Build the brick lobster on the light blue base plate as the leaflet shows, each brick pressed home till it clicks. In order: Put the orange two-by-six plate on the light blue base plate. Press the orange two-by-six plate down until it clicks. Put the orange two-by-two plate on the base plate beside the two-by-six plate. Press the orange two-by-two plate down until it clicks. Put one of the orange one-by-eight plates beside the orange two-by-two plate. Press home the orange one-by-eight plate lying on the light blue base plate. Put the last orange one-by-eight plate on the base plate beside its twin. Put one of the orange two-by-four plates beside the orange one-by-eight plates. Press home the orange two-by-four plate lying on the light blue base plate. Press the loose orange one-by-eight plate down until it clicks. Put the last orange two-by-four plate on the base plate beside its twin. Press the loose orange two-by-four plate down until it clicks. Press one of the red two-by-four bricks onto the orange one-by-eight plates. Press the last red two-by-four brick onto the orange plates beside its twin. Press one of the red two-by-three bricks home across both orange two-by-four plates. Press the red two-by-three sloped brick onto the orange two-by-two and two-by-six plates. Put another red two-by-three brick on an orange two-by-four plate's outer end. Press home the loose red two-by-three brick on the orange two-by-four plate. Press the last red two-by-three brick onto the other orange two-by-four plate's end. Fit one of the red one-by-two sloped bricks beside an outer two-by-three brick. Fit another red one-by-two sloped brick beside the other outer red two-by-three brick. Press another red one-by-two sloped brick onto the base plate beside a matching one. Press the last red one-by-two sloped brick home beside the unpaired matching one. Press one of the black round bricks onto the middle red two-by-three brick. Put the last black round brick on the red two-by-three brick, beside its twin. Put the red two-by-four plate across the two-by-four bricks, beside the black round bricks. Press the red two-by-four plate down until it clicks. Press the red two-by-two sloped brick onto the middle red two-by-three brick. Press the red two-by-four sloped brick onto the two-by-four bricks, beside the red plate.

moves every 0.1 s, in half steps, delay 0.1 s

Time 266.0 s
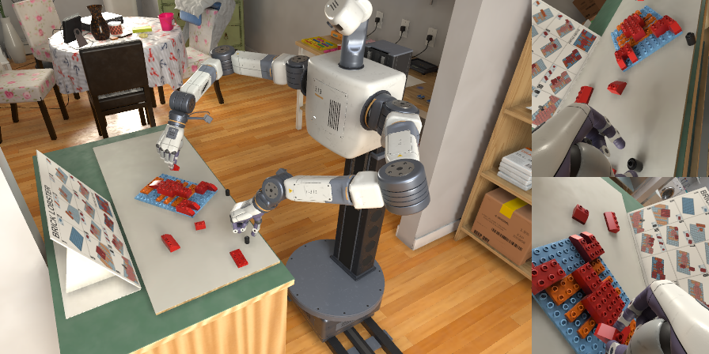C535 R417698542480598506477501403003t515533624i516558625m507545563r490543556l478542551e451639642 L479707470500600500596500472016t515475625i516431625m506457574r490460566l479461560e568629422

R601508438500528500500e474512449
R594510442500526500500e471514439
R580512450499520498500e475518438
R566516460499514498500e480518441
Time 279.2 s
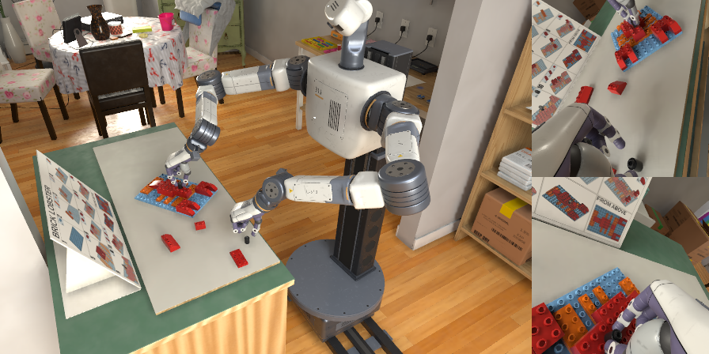C535 R419705528498600500400498504004t516533624i516558626m507546563r490543556l478542551e442652610 L479706470500600500596500472016t515475625i516431625m506457574r490460566l479461560e569630422

hold
hold
R502504501t500507498i501492497 L499514496
R502500501t501500500i500500501 L498526494
R502500499t500498500i500502500 L499530496
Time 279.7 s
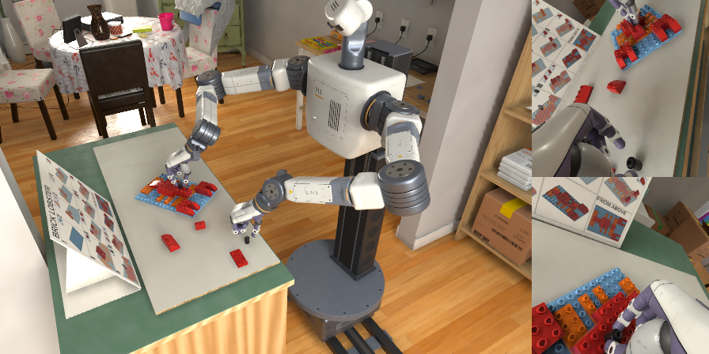C535 R419705528498600500400498504004t516533624i516559626m507546563r490543556l478542551e442652610 L479708469500600500596500472016t515475625i516431625m506457574r490460566l479461560e569630422

R502496501t500496500i500503499 L500524500
R502478501t499493500i499507499m500500502r500499502l500499501 L502514501
R500458506500496500500t499496500i499507499m500498506r500498506l501497503
R496452538500478500500i499504499m500499504r500498506l501498505
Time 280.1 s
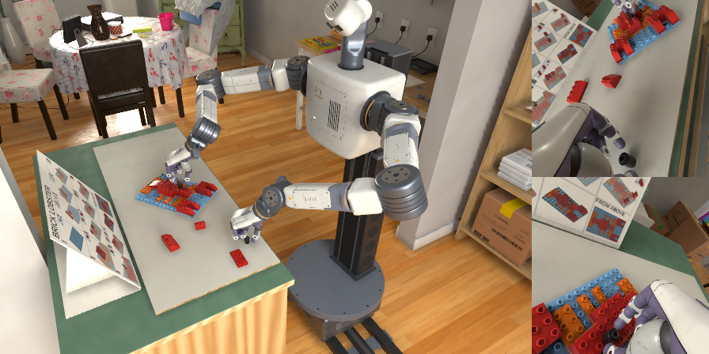C535 R420702528499600501400499503013t516527624i515565626m507545564r490542557l478541552e442651610 L479713469500600500596500472016t515475625i516431625m506457574r490460566l479461560e568633422

R492456577500458500500m500499506r500499502l500499503
R488466611499442498500i500499500m500501504r500500504l500500502e546458657
R486474626499436498500r500500504l500501503e571456673
R486480626499436498500m499500502r500500504e589460662
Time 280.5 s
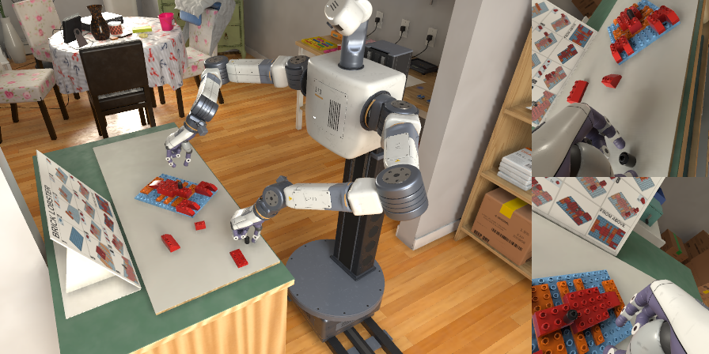C535 R418694546499600501404499471014t515527624i515567625m507544571r490540563l478539556e447645631 L479712469500600500596500472016t515475625i516431625m506457574r490460566l479461560e568633422

R488484617499440498500m499500502l500500502
R488486603498450499500l500500501
R491488583498464499500m500500502
R493488560500478500500l501500501
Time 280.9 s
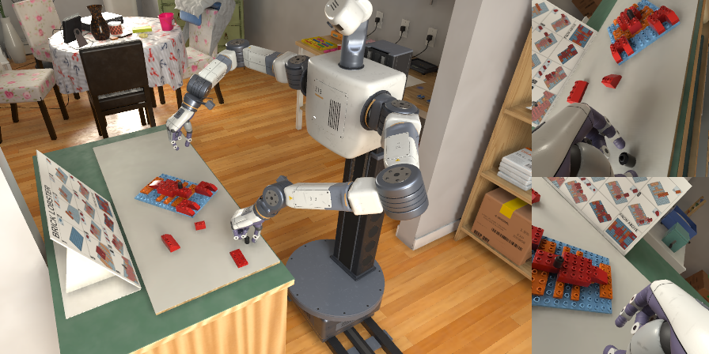C535 R416690569499600500423499436014t515527624i515567625m506544573r490540566l478540558e465637659 L480712469500600500596500472016t515475625i516431625m506457574r490460566l479461560e568633422

R496490538500490500500
R498494517m500500501
hold
hold
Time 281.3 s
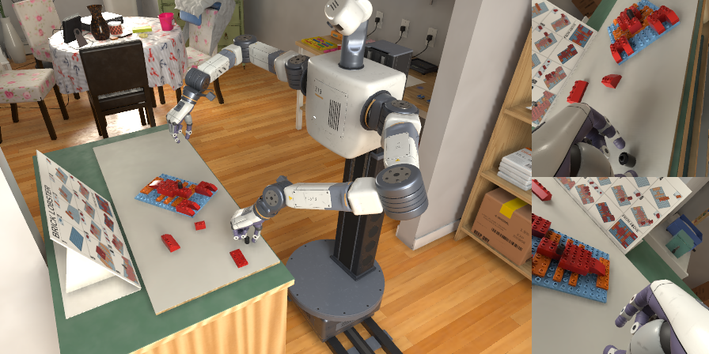C535 R415688576499600500428499431014t515527624i515567625m506544574r490540566l479539559e473635666 L480712469500600500596500472016t515475625i516431625m506457574r490460566l479461560e568633422

hold
Lt500493500i500504500
hold
Lt500493500i500504500
Lt500495500i500504500
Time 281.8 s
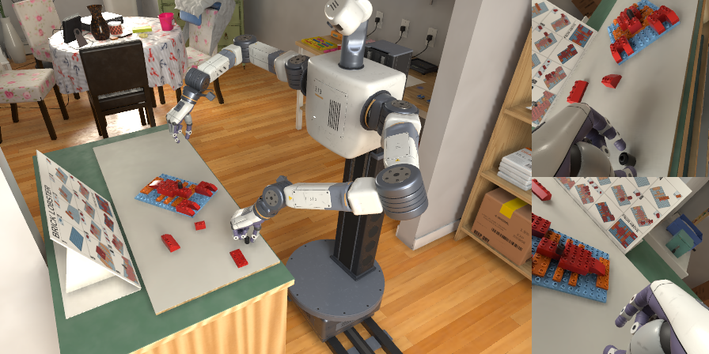C535 R415689576500600500428499431014t515527624i515567625m506544574r490540566l479539559e473635666 L480712469500600500596500472008t515469625i516435625m506457574r490460566l479461560e568633422

Lt500495500i500504500
Lt500495500i500505500
Lt500499500i500501500
Lt500494498i500505498m500500499l500500499
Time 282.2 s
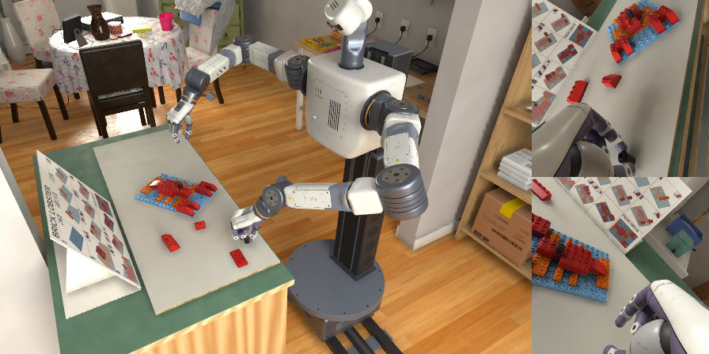C535 R415689576500600500428499431014t515527624i515567625m506544574r490540566l479539559e473635666 L480712469500600500596500472003t515466625i516438626m506457574r490460566l479461560e568633422

Lt501488496i501510497m501500497r500500497l500500497
Lt501485494i502514495
L500490500t501486495m500500497r500500497l501500497
L500474500t501486495i502514495m500500497r500500497l501499497
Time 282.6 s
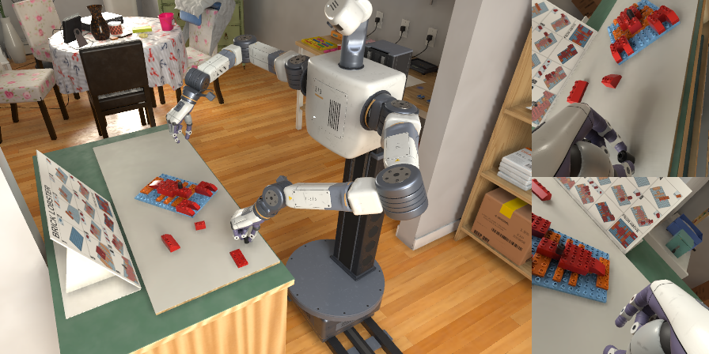C535 R415689576500600500428500431014t515527624i515567625m506544574r490540566l479539559e473635666 L480712469500600500596500472001t515464624i515439625m507457572r490460563l479461557e568633422

L500464500m500500497
L500466500m500500497r500500497l500500498
L500476500m500500497r500499497l500500498
hold
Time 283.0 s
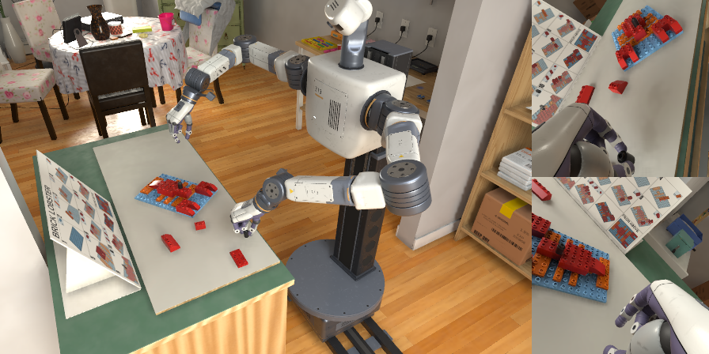C535 R415689576500600500428499431014t515527624i515567625m506544574r490540566l479539559e473635666 L479706469500600500596500472001t515464624i515439625m507456568r490460560l479460554e569630422

Lm500500497r500499498l500499498
hold
hold
L488486509m500499498r500499499l500499499
L471474524501502502500
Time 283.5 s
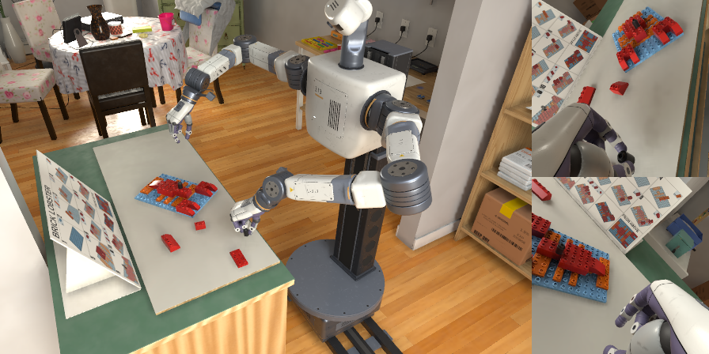C535 R415689576500600500428500431014t515527624i515567625m506544574r490540566l479539559e473635666 L479705469500600500596500472001t515464624i515439625m507456564r490459557l478459552e570629422

L444468546501504502500
L421474567501506502500r499499499e407484531
L408480581501508504500
R498500501500498500500 L403484586499508504500
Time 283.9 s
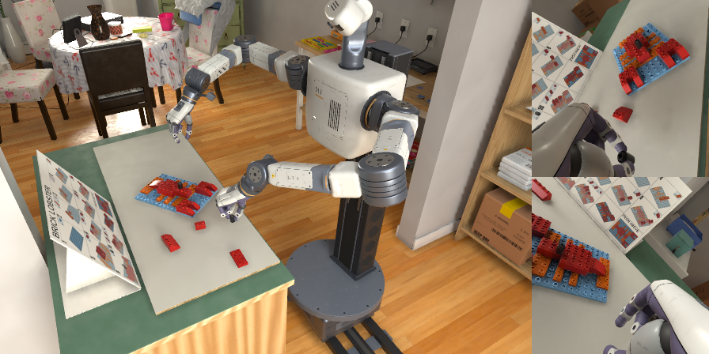C535 R416689576499600500428500431014t515527624i515567625m506544574r490540566l479539559e473635666 L466699481499600500595501469002t515464624i515439625m507455563r490458556l478459551e557627426

L404488584501506504500
L403490584501506504500e400502566
L403494584501508504500e406506573
L401496587501508504500e412512580
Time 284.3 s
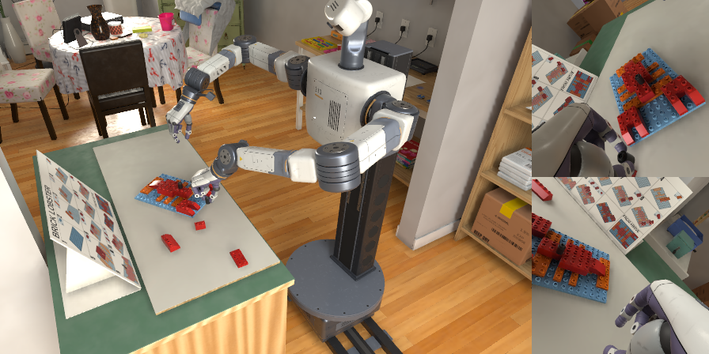C535 R415688576499600500428500430014t515527624i515567625m506544574r490540566l479539559e473635666 L446696499497600501593503464002t515464624i515439625m507455563r490457556l478459551e535627438

L404500584501506504500e419522584
R500500500 L411500576500504506500e428520586
L423500566501504504500
L437502552501504504500
